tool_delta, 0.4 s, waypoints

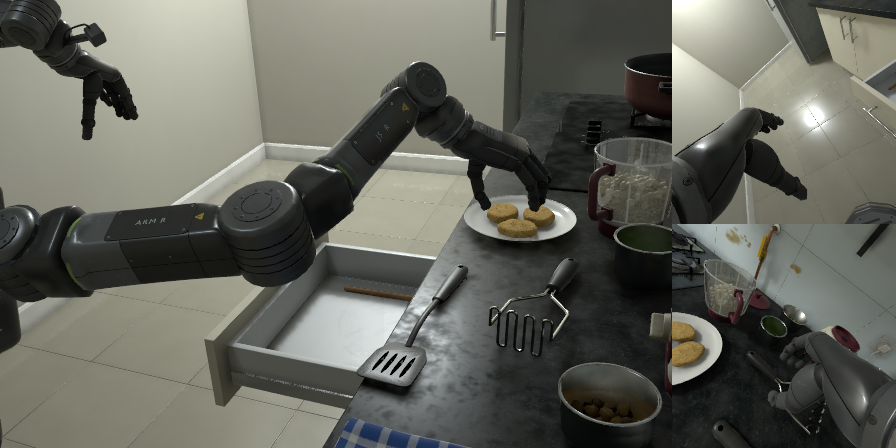R 228 430 969, 19 98 11, 97 -16 -19, 53, tips 15 13 124, 21 81 125, 4 80 125, -12 81 122, -28 83 109. L -420 340 1198, 0 100 0, -39 0 -92, 96, tips 15 12 123, 21 -106 124, 4 -106 125, -13 -107 122, -28 -104 102. Camera 715, -3 42 90, 100 7 0

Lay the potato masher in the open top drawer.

R483565585492499540501t500500499i500500500m500500500r500500500l500500500 L500500500500500500500
